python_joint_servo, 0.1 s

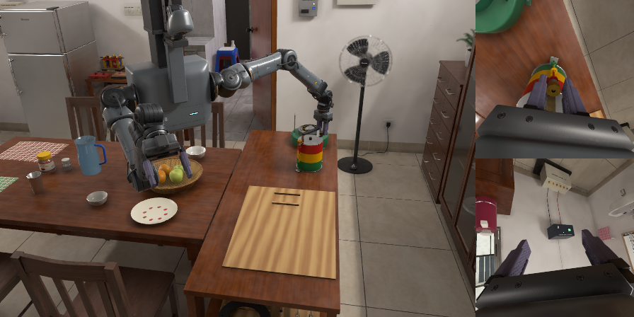R joints 49 -3 2 103 -16 -101 13, 674 -224 567, 78 0 -62, 0 100 0, 94. L joints 40 107 -125 59 -7 43 -1, -50 849 189, 1 1 -100, 97 24 1, 30. Torso joints 510. Base. Camera 1670 -490 1144, -80 38 -46, 44 90 -3
right.servo_j([0.856, -0.055, 0.041, 1.800, -0.282, -1.761, 0.232])
right.gripper.move(0.094)
left.servo_j([0.694, 1.860, -2.182, 1.031, -0.130, 0.753, -0.017])
left.gripper.move(0.030)
torso.move(0.510)
base.move(0.000, 0.000, 0.000)

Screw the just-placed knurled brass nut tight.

left.servo_j([0.832, 1.888, -2.203, 1.026, -0.293, 0.734, 0.339])
